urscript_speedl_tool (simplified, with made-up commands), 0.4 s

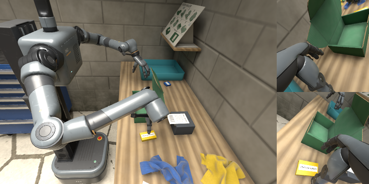R 85 544 468, 0 100 0, 12 0 99, 80, tips 17 1 124, 28 96 125, 6 98 125, -17 96 121. L 37 510 933, -1 100 -1, -83 0 56, 96, tips 16 13 122, 29 -106 123, 6 -107 125, -18 -107 121. Base. Camera 662, 3 59 80, 100 -5 0

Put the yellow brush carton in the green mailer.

right: speedl(in_tool([0.002, 0.011, 0.047, 0.01, 0.00, -0.67]), a=5)
right: rq_move(39)
right: set_thumb([0.001, -0.007, 0.000])
right: set_index([-0.001, 0.000, 0.001])
right: set_middle([0.000, -0.003, 0.000])
right: set_ring([0.000, 0.000, 0.000])
left: speedl(in_tool([0.000, 0.000, 0.000, 0.00, 0.00, 0.00]), a=5)
left: rq_move(1)
left: set_thumb([0.000, 0.000, 0.000])
left: set_index([0.000, 0.000, 0.000])
left: set_middle([0.000, 0.000, 0.000])
left: set_ring([0.000, 0.000, 0.000])
set_base([0.000, 0.000, 0.000])
